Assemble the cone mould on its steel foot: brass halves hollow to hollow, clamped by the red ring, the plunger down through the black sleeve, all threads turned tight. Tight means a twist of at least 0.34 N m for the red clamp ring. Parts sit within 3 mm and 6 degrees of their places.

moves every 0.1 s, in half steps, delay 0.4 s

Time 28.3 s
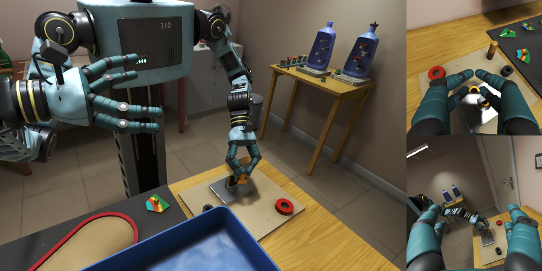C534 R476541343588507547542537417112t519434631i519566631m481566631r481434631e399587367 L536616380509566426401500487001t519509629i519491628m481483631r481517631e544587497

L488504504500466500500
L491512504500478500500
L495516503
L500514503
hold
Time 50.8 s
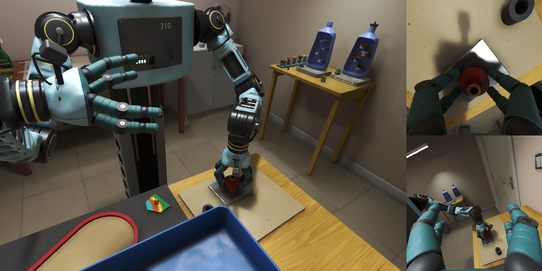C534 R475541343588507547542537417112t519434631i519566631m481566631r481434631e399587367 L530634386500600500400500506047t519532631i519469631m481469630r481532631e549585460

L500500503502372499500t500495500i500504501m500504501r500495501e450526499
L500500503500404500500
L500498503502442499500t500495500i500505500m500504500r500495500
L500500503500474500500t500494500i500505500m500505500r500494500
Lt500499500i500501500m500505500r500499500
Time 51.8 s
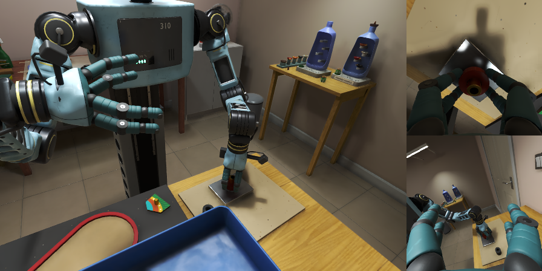C534 R475541343588507547542537417112t519434631i519566631m481566631r481434631e399587367 L530634386500600500473500404039t519527632i519472632m481473631r481527632e535594461

L500498503500586500500t499482494i500528489m500527490r500472489
L500498503500620500500t499486496i500523492m500521493r500478492e554470496
L501498502500632500500t499485495i500525491m500523491r500477491
L500498503500634500500t499483494i500528489m500526490r500474489
L501498502498634501500t499481493i500531487m500529488r500471487
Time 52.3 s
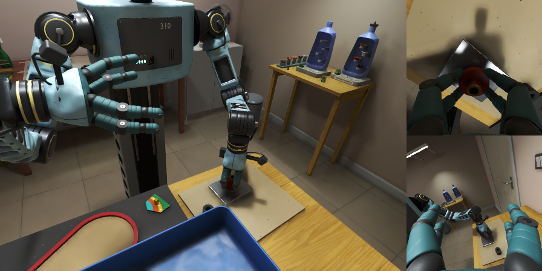C534 R475541343588507547542537417112t519434631i519566631m481566631r481434631e399587367 L530634386500600500461500408034t520524630i519474631m481475631r481524631e535594461

L500498500498634501500t499480493i500532486m500531487r500469486
L500498500498634501500
L498498501500634500500
L500498500500634500500e536464489
L498498501500634500500
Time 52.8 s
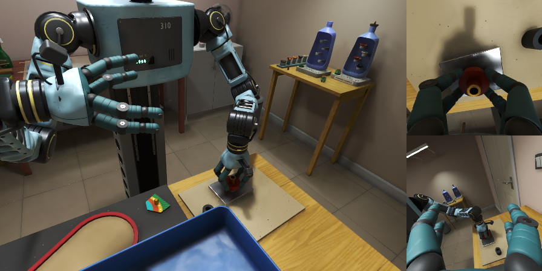C534 R475541343588507547542537417112t519434631i519566631m481566631r481434631e399587367 L530634386501600500402501480034t519524630i519474631m481475631r481524631e546588460

L498498501501634502500
L498498501501634502500
L498498501501634502500
L498498501500634500500
L498498501500634500500
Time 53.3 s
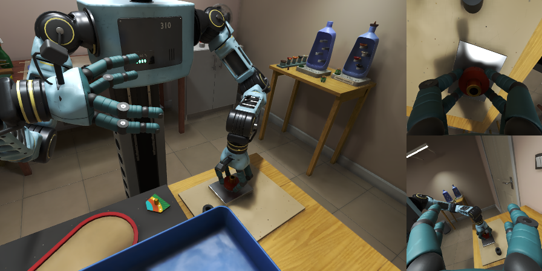C534 R476541343588507547542537417112t519434631i519566631m481566631r481434631e399587367 L530634386501600500429501571034t519524630i519474631m481475631r481524631e554581459

L498498501500634500500
L498498501501634502500
L497498502501634502500
L497498502500634500500e517470486
L497498502500634500500
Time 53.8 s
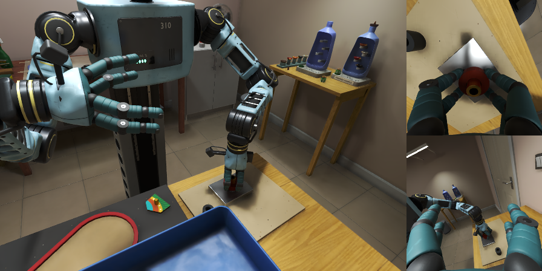C534 R476541343588507547542537417112t519434631i519566631m481566631r481434631e399587367 L530634386501600500520500598034t519524630i519474631m481475631r481524631e559575457

L497498502500634500500
L498498504502634499500
L498498504500634500500
L498498504500634500500
L498498504500634500500
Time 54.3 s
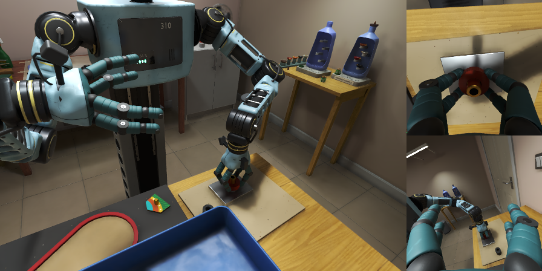C534 R476541343588507547542537417112t519434631i519566631m481566631r481434631e399587367 L530634386500600499593500537034t519524630i519475631m481475631r481524631e562569455

L498498504502634499500
L500498503500634497500
L500498503500634500500
L500498503500634500500
L500498503500634500500e508474487
